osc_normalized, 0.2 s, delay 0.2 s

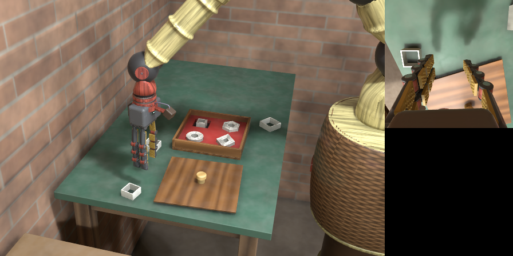R 652 229 881, 0 -1 -100, -10 -100 1, 53. Base. Camera 154 1202 1601, 30 -81 -50, -93 -36 2

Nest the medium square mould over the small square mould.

[0.021, 0.165, -0.042, 0.001, 0.001, -0.016, 0.19, 0.000, 0.000, 0.000]
